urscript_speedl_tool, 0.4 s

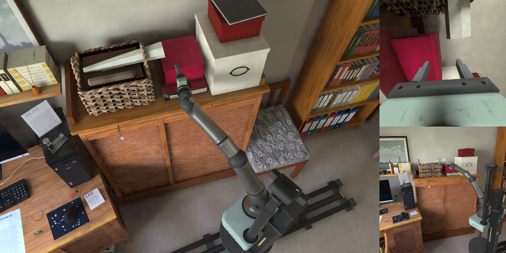R -83 1166 1088, -25 -1 97, 0 -100 -1, 67. Base. Camera 2602, -1 84 54, 100 2 0

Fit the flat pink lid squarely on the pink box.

speedl(in_tool([-0.001, 0.020, -0.225, 0.00, 0.00, 0.00]), a=5)
rq_move(70)
set_base([0.000, 0.000, 0.000])
